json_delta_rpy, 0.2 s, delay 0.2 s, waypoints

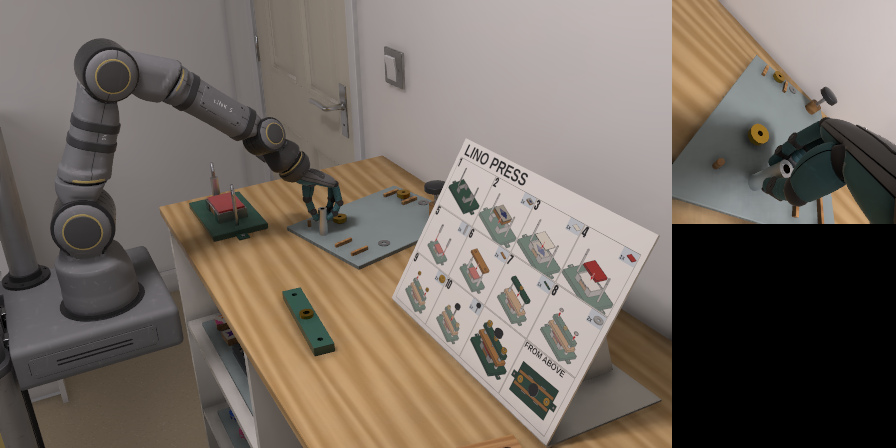R 509 24 1000, -1 0 -100, 100 -9 -1, 11, tips 13 26 105, 21 49 106, 5 49 106. Base. Camera -3 -1289 1652, 34 83 -43, 91 -41 -7

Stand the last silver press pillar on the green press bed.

{"arm": {"position": {"x": -13.1, "y": 12.1, "z": 39.7}, "rotation": {"roll": -0.1, "pitch": 0.0, "yaw": -4.6}, "grip": 0.00, "thumb": {"thumb_x": 0.0, "thumb_y": 9.0, "thumb_z": -2.0}, "index": {"index_x": -1.0, "index_y": -5.0, "index_z": -2.0}, "middle": {"middle_x": 0.0, "middle_y": -4.2, "middle_z": -1.2}}, "base": {"forward": 0.1, "left": 0.3, "turn_left": 0.0}}
